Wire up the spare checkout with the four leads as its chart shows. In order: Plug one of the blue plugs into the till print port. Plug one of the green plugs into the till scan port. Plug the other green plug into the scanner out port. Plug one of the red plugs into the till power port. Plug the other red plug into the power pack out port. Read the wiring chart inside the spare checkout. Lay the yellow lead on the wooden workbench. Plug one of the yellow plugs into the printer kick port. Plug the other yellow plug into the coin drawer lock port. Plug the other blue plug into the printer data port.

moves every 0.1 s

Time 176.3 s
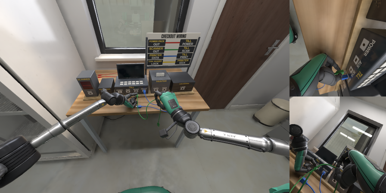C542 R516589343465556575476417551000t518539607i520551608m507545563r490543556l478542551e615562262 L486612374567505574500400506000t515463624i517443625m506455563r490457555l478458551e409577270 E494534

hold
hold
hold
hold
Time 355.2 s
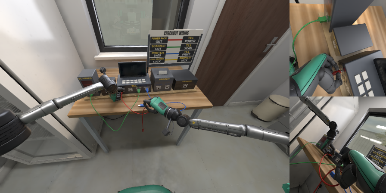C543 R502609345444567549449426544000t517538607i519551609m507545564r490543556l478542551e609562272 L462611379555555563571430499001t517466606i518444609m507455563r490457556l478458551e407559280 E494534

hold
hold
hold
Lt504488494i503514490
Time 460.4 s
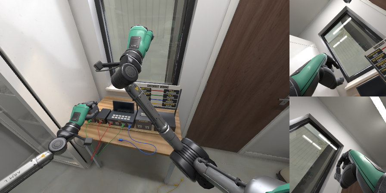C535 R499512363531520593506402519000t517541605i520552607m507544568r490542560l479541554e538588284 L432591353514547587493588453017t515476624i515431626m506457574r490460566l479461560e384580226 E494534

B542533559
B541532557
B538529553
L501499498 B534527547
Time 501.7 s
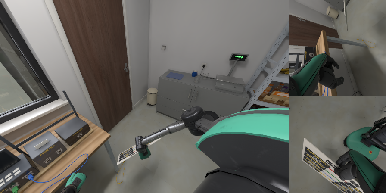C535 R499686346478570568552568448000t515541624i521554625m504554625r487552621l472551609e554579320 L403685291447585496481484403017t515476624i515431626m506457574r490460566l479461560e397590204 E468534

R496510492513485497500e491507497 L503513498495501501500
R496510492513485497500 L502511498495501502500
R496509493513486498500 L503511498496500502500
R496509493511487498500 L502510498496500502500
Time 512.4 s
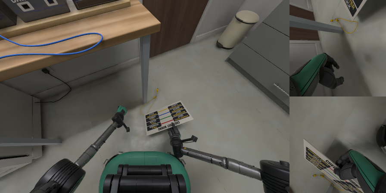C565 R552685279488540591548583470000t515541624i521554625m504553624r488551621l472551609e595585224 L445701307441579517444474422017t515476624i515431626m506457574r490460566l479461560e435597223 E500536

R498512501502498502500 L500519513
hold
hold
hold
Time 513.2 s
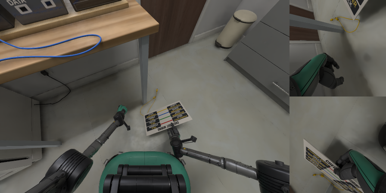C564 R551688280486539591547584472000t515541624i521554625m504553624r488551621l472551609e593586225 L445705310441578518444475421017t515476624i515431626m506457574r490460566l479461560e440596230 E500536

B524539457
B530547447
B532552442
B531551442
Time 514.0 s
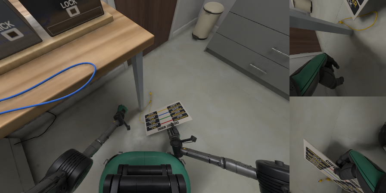C565 R552687279486539591547583471000t515541624i521554625m504553624r488551621l472551609e594586223 L446705309441579517444475421017t515476624i515431626m506457574r490460566l479461560e441596230 E500536

hold
hold
hold
Rt503531484m501494497
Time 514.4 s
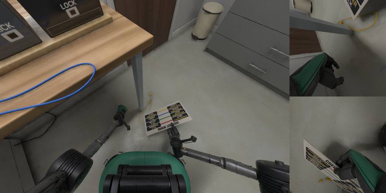C565 R551688279486539591547583472000t515541624i521554625m504553624r488551621l472551609e593586224 L446705309441579518444475421017t515476624i515431626m506457574r490460566l479461560e440596231 E500536

hold
hold
R500508500 L507501498503507499500
R499517500501500500500 L515503495505514497500
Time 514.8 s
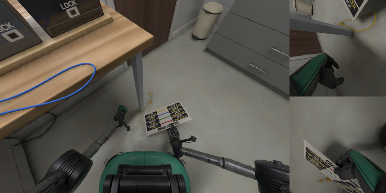C565 R551690280486539591547584472000t515541624i521554625m504553625r488551621l472551609e593586224 L447705309443579523439477424017t515476624i515431626m506457574r490460566l479461560e440596230 E500536

R498523499501499500500 L520504493507518496500
R499522499501499500500 L520503494507519496500
R499521499 L519504493506518497500e490499501
R499519499501500500500 L518504494505517497500
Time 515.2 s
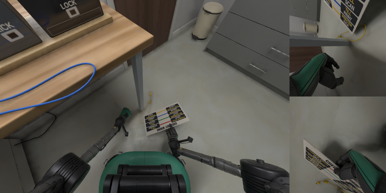C565 R550698280485537592547584474000t515541624i521554625m504553625r488551621l472551609e585590224 L456707307454578542421487440017t515476624i515431626m506457574r490460566l479461560e438597228 E500536

R499513499 L511502496504511497500
R500506499 L504501497502505498500
hold
hold
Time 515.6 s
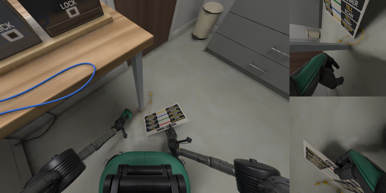C565 R550701279485537592548584474000t515541624i521554625m504553625r488551621l472551609e581592224 L458707306459578547417490446017t515476624i515431626m506457574r490460566l479461560e434596231 E500536

hold
hold
hold
L500499501
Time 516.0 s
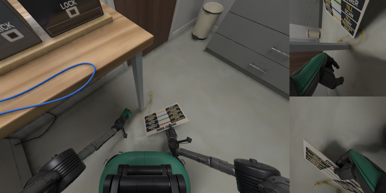C565 R550701279485537592548584474000t515541624i521554625m504553625r488551621l472551609e581592224 L458707307459578547417490446017t515476624i515431626m506457574r490460566l479461560e434596231 E500536

R499499501
L500499501
hold
hold
R498505501
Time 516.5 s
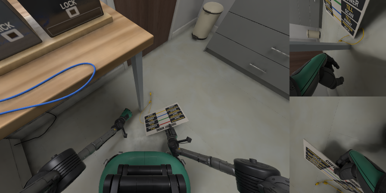C565 R550701280485537592548584474000t515541624i521554625m504553625r488551621l472551609e581592224 L458707307459578547417490446017t515476624i515431626m506457574r490460566l479461560e434596231 E500536

R496510502
R493511504
R491507506t504531484m501495498
R489504507
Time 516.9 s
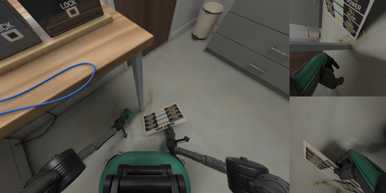C565 R548705281485537592548584474000t515541624i521554625m504554625r488551621l472551609e575594225 L458707307459578547417490446017t515476624i515431626m506457574r490460566l479461560e434596231 E500536

R488502508
R489500508
R488499508
R488499508
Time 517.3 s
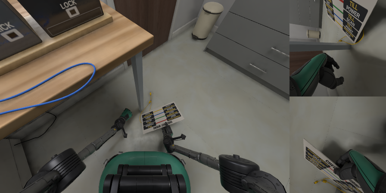C565 R543705284485537592548584474000t515541624i521554625m505554625r488551621l472551609e571595227 L458707307459578547417490446017t515476624i515431626m506457574r490460566l479461560e434596231 E500536

R488500508
R493500505
hold
R501499500
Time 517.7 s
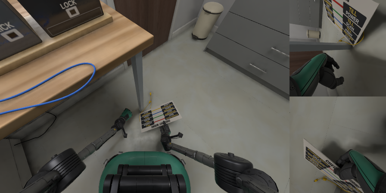C565 R540705286485537592548584474000t515541624i521554625m505554625r488551621l472551609e568595228 L458707307459578547417490446017t515476624i515431626m506457574r490460566l479461560e434596231 E500536

hold
hold
R498499501
R496499502
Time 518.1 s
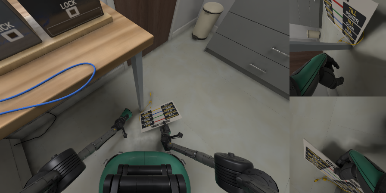C565 R540705287485537592548584474000t515541624i521554625m505554625r488551621l472551609e568595228 L458707307459578547417490446017t515476624i515431626m506457574r490460566l479461560e434596231 E500536

R494499503500499501500
R494500503
R494500502
R494499502
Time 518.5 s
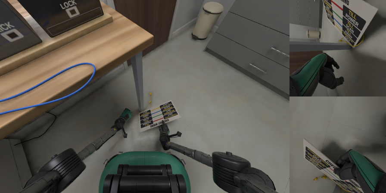C565 R538705288484537592547584474000t515541624i521554625m505554625r488552621l472551609e567595229 L458707307459578547417490446017t515476624i515431626m506457574r490460566l479461560e434596231 E500536

R495499502
R495499503
hold
hold
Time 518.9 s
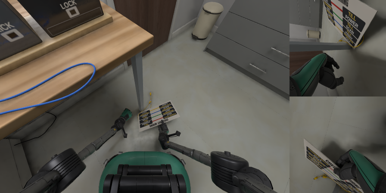C565 R536705288484537592547584474000t516541624i521554625m505554625r488551621l472551609e565596229 L458707307459578547417490446017t515476624i515431626m506457574r490460566l479461560e434596231 E500536

hold
R497497502
R496493503500499500500
R496491503
R496492503
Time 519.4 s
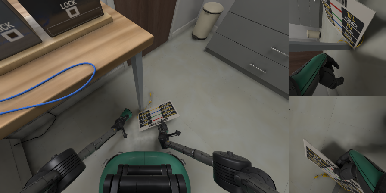C565 R535703289484537591547584474000t516541624i521554625m505554625r488551621l472551609e567595229 L458707307459578547417490446017t515476624i515431626m506457574r490460566l479461560e434596231 E500536

R496492503
R497491503
R497491503501499500500
R497491503
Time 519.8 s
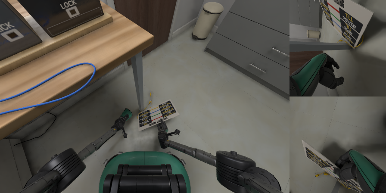C565 R534700290483537591548584474000t515541624i521554625m505554625r488552621l472551609e570595230 L458707307459578547417490446017t515476624i515431626m506457574r490460566l479461560e434596231 E500536

R497492503
R497491504
R497491504
R497492503501499501500
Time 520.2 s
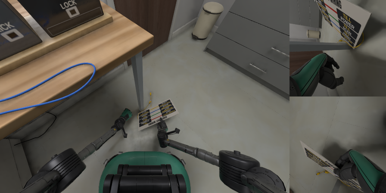C565 R533697292483537591548584475000t515541624i521554625m505554625r488552621l472551609e572594230 L458707307459578547417490446017t515476624i515431626m506457574r490460566l479461560e434596231 E500536

R498495502
Ri498481491r500495498
hold
hold
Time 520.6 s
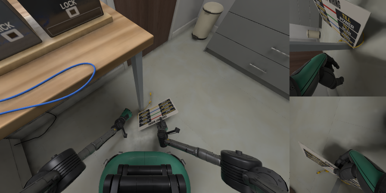C565 R532695292482537591548584475000t515541624i523553625m505554625r487553621l472551609e573594230 L458707307459578547417490446017t515476624i515431626m506457574r490460566l479461560e434596231 E500536

hold
hold
hold
hold
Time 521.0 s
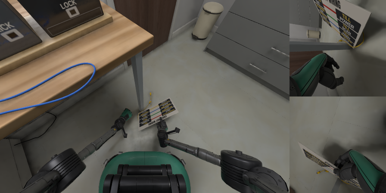C565 R532696292482537591548584475000t515541624i524553625m505554625r487553621l472551609e573594230 L458707307459578547417490446017t515476624i515431626m506457574r490460566l479461560e434596231 E500536

hold
R500495500
R500492500501501501500
R500490500
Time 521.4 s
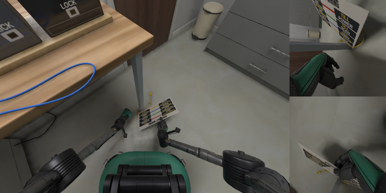C565 R532694292482537591547584475000t515541624i524553625m505554625r487553621l472551609e574593230 L458707307459578547417490446017t515476624i515431626m506457574r490460566l479461560e434596231 E500536

R499490500502500501500t504532483i496481490r501494497
R500490501
R500491501
R499490501
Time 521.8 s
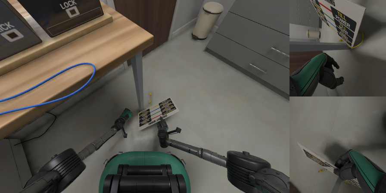C565 R532690292482536592547585476000t515541624i521553624m505554625r487553621l472551609e577593229 L458707307459578547417490446017t515476624i515431626m506457574r490460566l479461560e434596231 E500536

R499490501
Ri499482491
hold
R500499500501500501500
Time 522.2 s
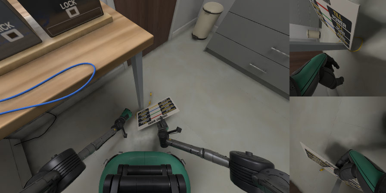C565 R532688292482536592547585476000t514541624i518554624m505554625r487552620l472551609e579592229 L458707307459578547417490446017t515476624i515431626m506457574r490460566l479461560e434596231 E500536

R500499500
hold
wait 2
R510501495
R520502490500501500500
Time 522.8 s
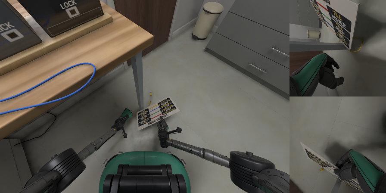C565 R533688292482535592547585477000t514541624i518554624m505554625r487552620l472551609e580592229 L458707307459578547417490446017t515476624i515431626m506457574r490460566l479461560e434596231 E500536

R527503487
R526503487
R526503487
R526503487500501500500m499495498r501497499
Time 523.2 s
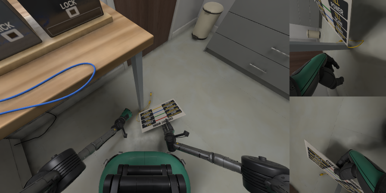C565 R544689287483536592547585476000t515541624i518554624m505554625r487550620l472551609e587589226 L458707307459578547417490446017t515476624i515431626m506457574r490460566l479461560e434596231 E500536

R526503487499501500500
R526503487
R525503488499500499500
R523503489e511493498
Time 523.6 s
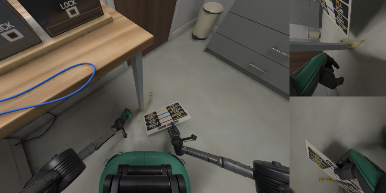C565 R554691282483537591547584474000t514541624i518554624m504553625r488550620l472551609e592587223 L458707307459578547417490446017t515476624i515431626m506457574r490460566l479461560e434596231 E500536

R515502493
R507500498
hold
hold
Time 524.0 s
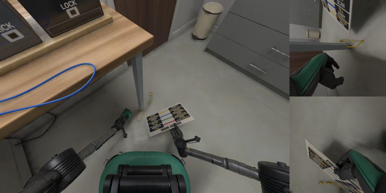C565 R558692280484537591547584474000t514541624i518554624m504553625r488550620l472551609e594586223 L458707307459578547417490446017t515476624i515431626m506457574r490460566l479461560e434596231 E500536

hold
Lt500501500i500498500m500500501
Rm501495498r500498499 Lt499508501i500489501m499500510r500500503l500500501
Lt499521502i501480502m498486535r499499525l501502514
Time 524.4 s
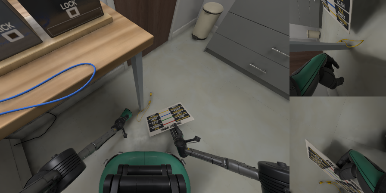C565 R558692280484537591548584474000t514541624i518554624m504553625r488550620l472551609e594586223 L458707307459578547417490446020t515478625i515428626m506457577r490460567l479461560e434596231 E500536

Lt500527500i503473500m497456547r496474550l499491537
Lt501527497i502476497m498442537r496448550l495459546
Lt501518496i505485497m500451515r498437527l491439528
Lt500510498i504492498m501478502l494449506
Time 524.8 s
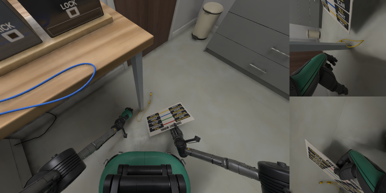C565 R558692280484537591548584474000t514541624i518554624m504554625r488550620l472551609e594586223 L458707307459578547417490446093t515509624i518398625m504403626r486413624l474425609e434596231 E500536

Lm500491499l499474495
Lm500497500r501494499l501491496
Li500499500l500495497
R501494500 Lt500495501i500510501m500507500r500506500l499504502
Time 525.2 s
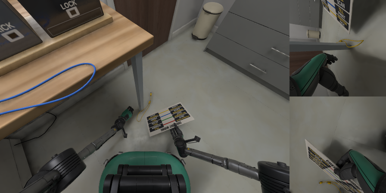C565 R558692280484537591548584474000t514541624i518554624m504554625r488550620l472551609e594586223 L458707307459578547417490446096t515512623i521394624m504394625r488394622l473400604e434596231 E500536

R504483501 Lt500489501i500516501m500512500r500512500l499509504
R506474502t504531483i502480490r500499500 Lt500485501m500512500r500512500l500511504
R507470502 Lt500486501i500511500m500512500r500512500l500512502
R507470502 Lt500487500i500512500m500512500r500512500l500504500
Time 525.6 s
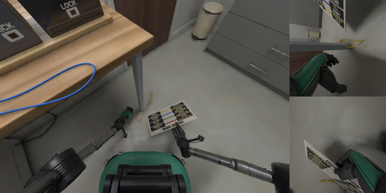C565 R560683280484538591548584474000t515541624i520554625m504554625r487551621l472551609e601581223 L458707307459578547417490446073t515498624i521411625m504408625r488408622l473413610e434596231 E500536

R507470503t504531484i500482491m500494497r501497499 Lt500488500i500506500m500512500r500512500l500501499
R506471503 Lt500496500i500505500m500505500r500505500l500502499
R506473503 Lt500496500m500504500r500504500l500503500
R505479502 Lt500499500m500501500
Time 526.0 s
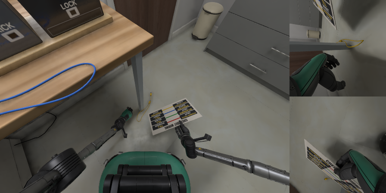C565 R562672281484538591548584474000t515541624i519554624m504554625r488551621l472551609e608574222 L458707307459578547417490446054t515488625i521420625m504418625r488418622l473418609e434596231 E500536

Lt500491499i500505499m500503499
R500497500 Lt500501500i500501500m500501500
Lt500493500i500503500m500503500
Lt500502500i500498500m500500501
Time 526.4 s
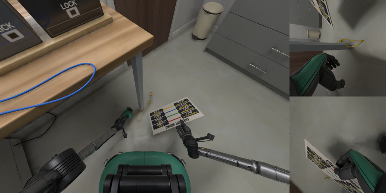C565 R563669282484538591548584474000t515541624i519554624m504554625r488551621l472551609e610572222 L458707307459578547417490446048t515484624i521422625m504421625r488420622l473418609e434596231 E500536

Li500498500
L501501497499502501500m500499500
L503503492498505502500
L504506483496509504500e500503487
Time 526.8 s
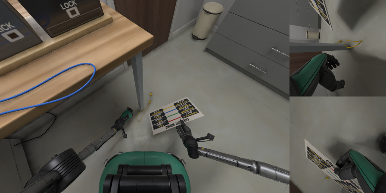C565 R563669281484537591548584474000t515541624i519554624m504554625r488551621l472551609e610572222 L458708306460578548415488448049t515485624i521421625m504421625r488420622l473418609e434596230 E500536

L504508474495514506500e501504479
L501511465493519508500e501504472
L495511459493523510500e500503469
L486512452492526512500e499502464
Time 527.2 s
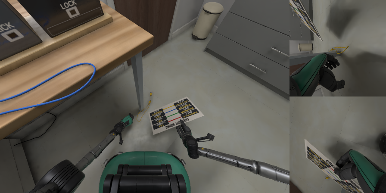C565 R563669281484537591548584474000t515541624i519554624m504554625r488551621l472551609e610572222 L459712293464578550407475471050t515485624i521421625m504421625r488420622l473418609e435597221 E500536

L475512445491528514500e498500461
L463512440490529515500e499498460
L453510435489529515500e499496460
L447508431488528515500e500494461
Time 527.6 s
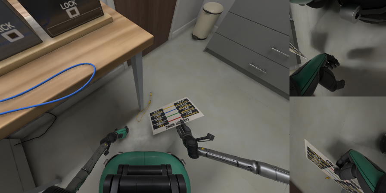C565 R563669282484537591548584474000t515541624i519554624m504554625r488551621l472551609e610572222 L446716270469579554411456513050t515485624i521421625m504421625r488420622l473418609e434597205 E500536

L444504430487526514500e500492464
L446501434487522512500e500492469
L452498443488518510500e500492474
L464497455490513507500e501494481
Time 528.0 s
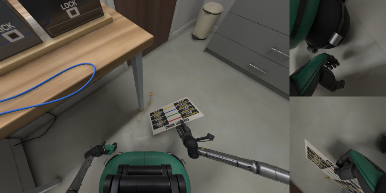C565 R563669281484537591548584474000t515541624i519554624m504554625r488551621l472551609e610572222 L424717244473583549429448548050t515485624i521421625m504421625r488420622l473418609e433593191 E500536

L477497472494508504500e501496488
L490498488497503502500e501498495
hold
L501500501
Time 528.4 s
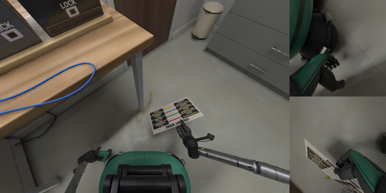C565 R563669281484537591548584474000t515541624i519554624m504554625r488551621l472551609e610572222 L418716236474585546435449556050t515485624i521421625m504421625r488420622l473418609e433592188 E500536

hold
hold
hold
hold
B503498500
